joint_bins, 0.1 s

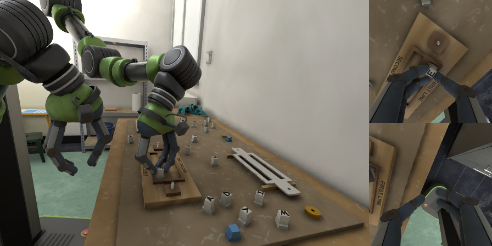R joints 24 -5 134 39 -107 131, 404 -293 895, 0 0 -100, -72 -69 0, 21, tips 0 -19 145, 12 18 146, -12 18 146. L joints -39 48 47 36 -98 88, 549 -229 860, 5 4 -100, -71 -70 -6, 7, tips 0 13 145, 12 -13 147, -12 -8 145. Torso joints 569. Base. Camera 596 -625 1080, 2 96 -27, 100 0 7

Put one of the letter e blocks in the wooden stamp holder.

128 128 128 128 128 128 43 128 128 128 128 128 128 128 128 128 128 128 128 128 128 128 0 128 128 128 128 128 128 128 128 128 128 128 128 128
